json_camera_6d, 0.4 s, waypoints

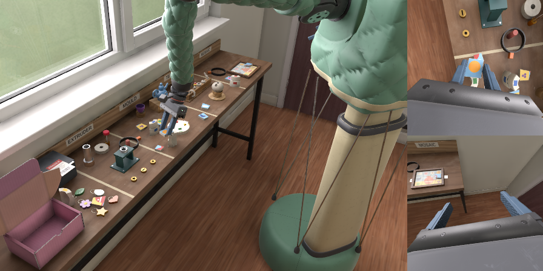R 636 -591 2112, -62 14 77, 53 -65 54, 110. L -151 -25 1474, -34 90 28, -64 -44 63, 36. Base. Camera 927, 4 -82 -57
{"right": {"position": [0.636, -0.591, 2.112], "rotation": [-0.582, -0.745, -0.325, 0.530, -0.651, 0.543], "gripper": 0.110}, "left": {"position": [-0.151, -0.025, 1.474], "rotation": [-0.688, -0.033, -0.725, -0.641, -0.442, 0.628], "gripper": 0.036}, "base": [0.000, 0.000, 0.000]}

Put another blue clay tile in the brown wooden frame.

{"right": {"position": [0.636, -0.591, 2.112], "rotation": [-0.581, -0.746, -0.326, 0.530, -0.651, 0.543], "gripper": 0.110}, "left": {"position": [-0.077, -0.121, 1.590], "rotation": [-0.819, -0.105, -0.563, -0.449, -0.493, 0.745], "gripper": 0.031}, "base": [0.000, 0.000, 0.000]}
